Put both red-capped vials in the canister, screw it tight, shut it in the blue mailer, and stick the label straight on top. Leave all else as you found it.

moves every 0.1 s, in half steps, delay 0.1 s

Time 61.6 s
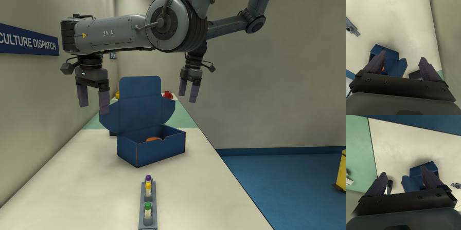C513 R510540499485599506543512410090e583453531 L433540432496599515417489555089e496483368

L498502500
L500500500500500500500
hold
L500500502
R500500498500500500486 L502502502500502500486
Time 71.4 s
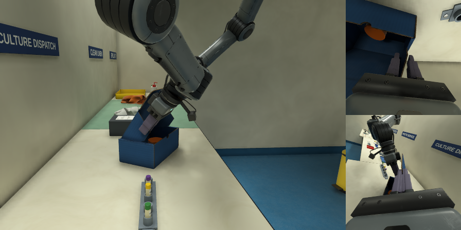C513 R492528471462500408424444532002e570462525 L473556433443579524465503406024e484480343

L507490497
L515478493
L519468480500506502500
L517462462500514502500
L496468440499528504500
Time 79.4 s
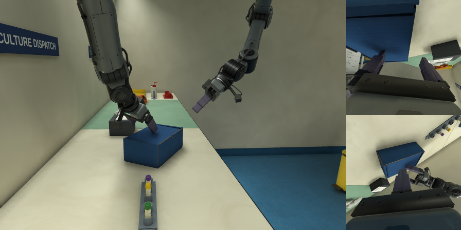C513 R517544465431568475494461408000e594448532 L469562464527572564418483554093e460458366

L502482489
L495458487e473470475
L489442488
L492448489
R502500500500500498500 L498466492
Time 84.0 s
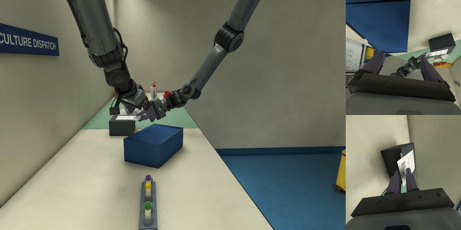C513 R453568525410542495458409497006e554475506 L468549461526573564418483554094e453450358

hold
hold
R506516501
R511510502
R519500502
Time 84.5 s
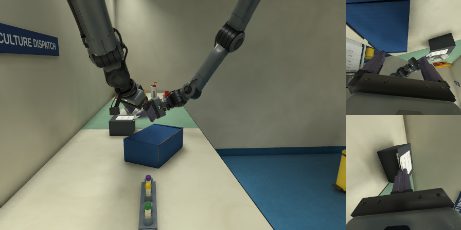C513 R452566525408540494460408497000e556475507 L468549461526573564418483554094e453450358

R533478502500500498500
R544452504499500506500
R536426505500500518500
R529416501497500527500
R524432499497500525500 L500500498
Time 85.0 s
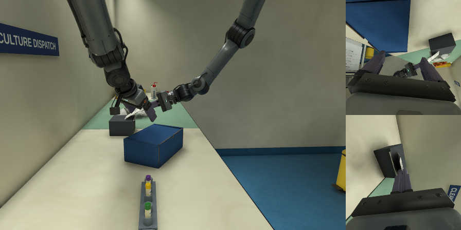C513 R461552525405530495470404499000e572469518 L468549461526573564418483554094e453450358

R516454501500498518500
R506476501500498512500
hold
hold
hold
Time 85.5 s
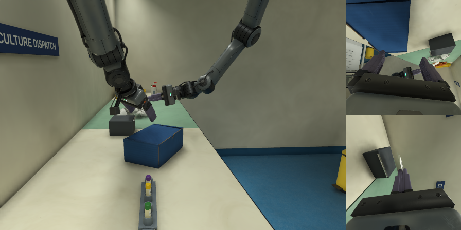C513 R463545525402521494479402499000e576469518 L469549460526573563418483554094e453450358

R504498487500494500500 L505496483494496499460
R510494467500484498500 L509492462485490497460
R517492442500468498500 L514492434475482497460
R524492424500458500500e495474525 L518494417469476498460e484472458
R529492411500452500500 L516498426473480497460e488478468
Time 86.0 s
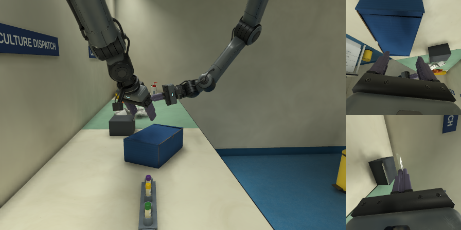C513 R467544514406521473479402494000e576465522 L472547448520582553411493545058e450446350

R533494406500448500500 L510502449481488498470
R535498406500446500500 L505502475490494500500
R537500405498446502500
R536502403498446502500
R537506405498446500500
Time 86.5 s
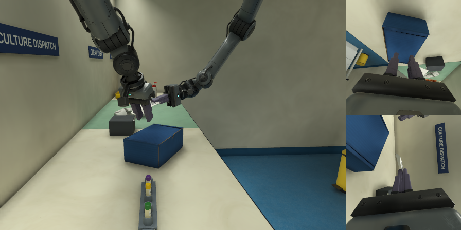C513 R477543488429520432485402486000e570461526 L473548440518586547408497540028e449444347

R535508410496448501500
R535510418496452503500
R527510440498464502500
R515508464500478500500
R507504484500488500500
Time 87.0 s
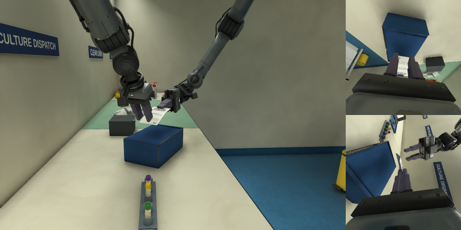C513 R484546469459518411492402484000e558461523 L473548441518586547408497540028e449444347

R503500493
R502500498500498500500
hold
hold
hold
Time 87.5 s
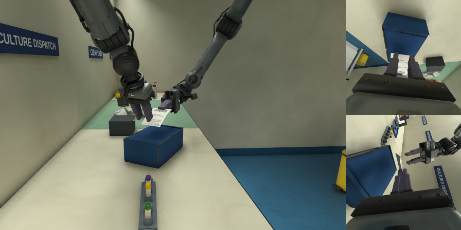C513 R485546468461518410493402484000e556461523 L473548441518586547408497540028e449444347

R500512502
R503526504
R505540503
R503548504500498500500 L502502500
R502548502 L505510507
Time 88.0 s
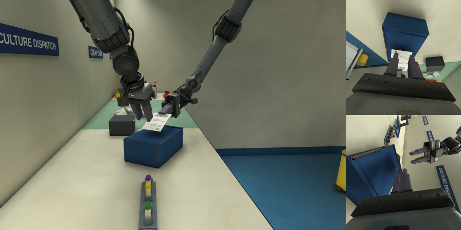C513 R486554469462517409493402484000e554467516 L473548441518586547408497540028e449444347

R500542500 L507520517
R502530500 L516536531
R500518500 L520548541500498500500
R500510502 L522550541
L517544533
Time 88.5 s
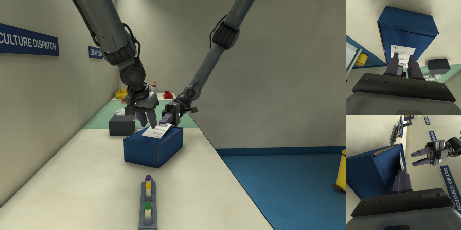C513 R486561469462517409493402484000e550473507 L477558449518586547408497539028e454452357

L508536519
L503526507
L500518502
L500510502
hold
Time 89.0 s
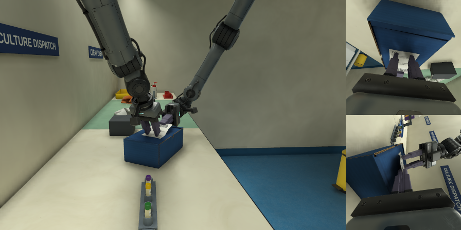C513 R486561469462518409493402484000e550473507 L479564452518586547408497539028e457456361

hold
R500500500500500500514
hold
R500498500
hold
hold
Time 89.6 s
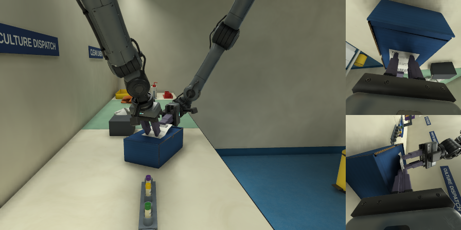C513 R486561469462518409494402484005e550473507 L479564452518586547408498539028e457456361

hold
hold
R500498500
R500496500
R500494502
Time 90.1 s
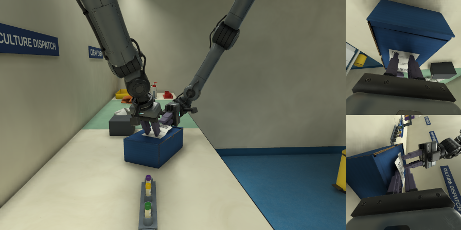C513 R486561469462517409494402484015e551473507 L479564452517586547408497539028e457456361

R502494508
R505494517
R514492532
R522492549504500497500
R527496564511500494500
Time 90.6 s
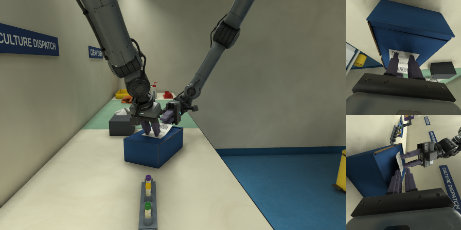C513 R488559474462518409493402483015e553470512 L479564452517586547408497539028e457456361

R531502574517500493500
R527516564525500491500
R519534543532500488500
R507542517530500486500
R499540494524500489500
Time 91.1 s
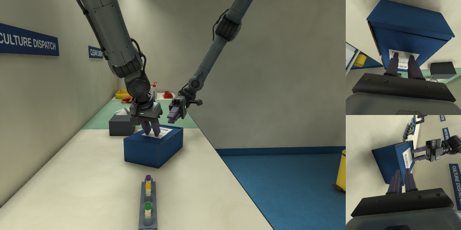C513 R494563489464541416484409462015e555461522 L479564452517586547408497539028e457456361

R495530483517500493500e479494498
R493516483
R494504489 L500504500
L501504504
L504504509
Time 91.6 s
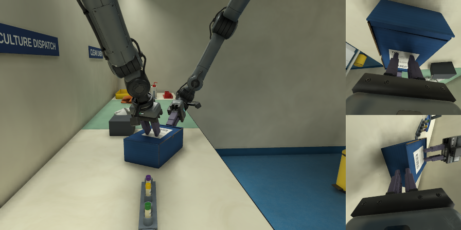C513 R493569486466550420480413454015e552461521 L479564452517586547408497539028e458456361

L507504517
L512502520
L513504524500500498500e505500527
L513502526e508500529
L511502526
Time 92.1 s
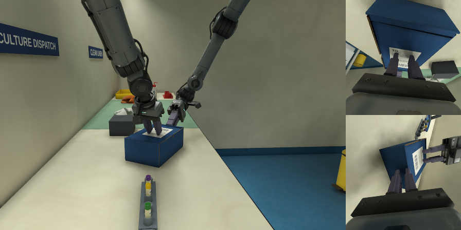C513 R493569486466550420480413454015e552460521 L480564456517587547408497539028e459457366

L513504524
L510504522
L513504524
L515502526
L515502526
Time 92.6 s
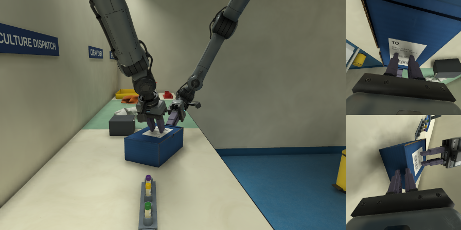C513 R493569486466550420480413454015e552461521 L483564463517587547408497539028e462458372

L512502522
L510504522
L511504524
L509502525
L513502524
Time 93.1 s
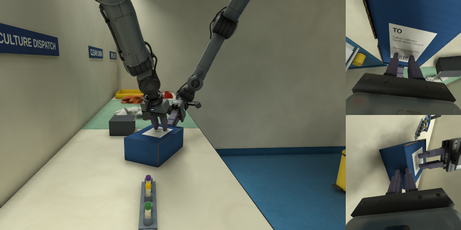C513 R493569486466550420480413454015e552461521 L486564469517587547408497539028e465459377

L510504522
R500502498 L512502522
L510504518
L507502515
R500500500 L503496507
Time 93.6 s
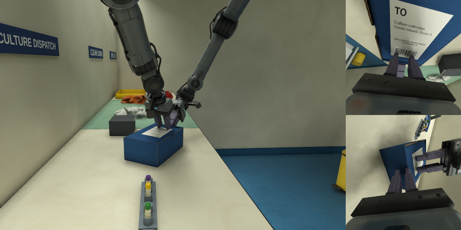C513 R493569486466550420480413454015e552461521 L488564475517587547408497539028e468459382

R503498504 L500486502
R507484515500500500540 L494462489500500500532e468476484
R511458526500500500540 L486434470
R511430535500500500540 L477416454
R512410532500500500540 L472410438
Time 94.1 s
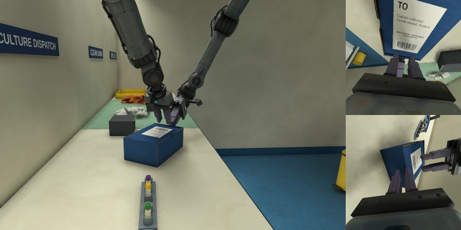C513 R495562490466550420480413454024e555452529 L487553471517587547408497539028e458452373

R511414524500500500529 L473424436
R507436515 L480446449e465462446
R503462507 L488470468
hold
R502498502
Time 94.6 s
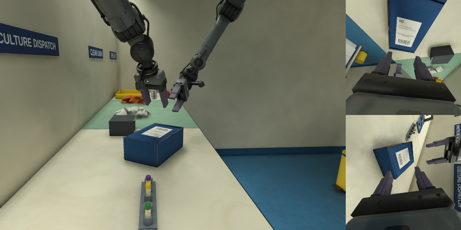C513 R496545495466550421480414454061e561439538 L481538458517587547408497539060e450444361

hold
R500500500 L500500500
hold
hold
hold
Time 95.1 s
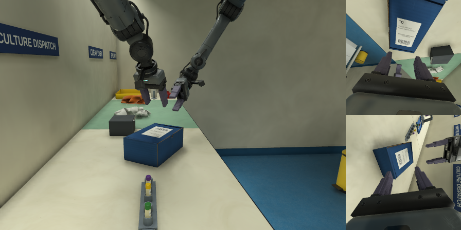C513 R497545495466550420480413454061e561439538 L481538458518587547408498539060e450444361

hold
hold
hold
hold
hold
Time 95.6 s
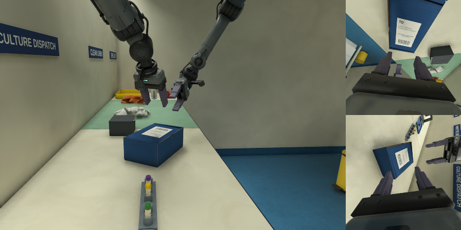C513 R497545495466550420480413454061e561439538 L481538458518587547408497539060e450444361

done
